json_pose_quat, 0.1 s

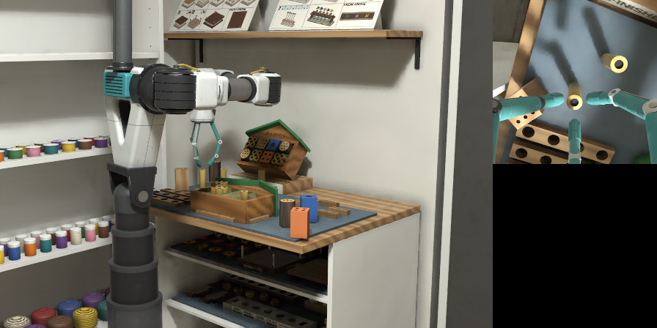R 417 257 949, 0 0 -100, 0 -100 0, 32, tips 0 -22 199, 19 11 199, -20 11 199. Base. Camera -899 -1743 1370, 59 79 -18, 80 -60 0
{"arm": {"position": [0.417, 0.257, 0.949], "rotation": [0.001, -1.000, 0.000, 0.000], "gripper": 0.032, "thumb": [0.000, -0.022, 0.199], "index": [0.019, 0.011, 0.199], "middle": [-0.020, 0.011, 0.199]}, "base": [0.000, 0.000, 0.000]}

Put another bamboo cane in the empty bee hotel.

{"arm": {"position": [0.415, 0.256, 0.937]}}
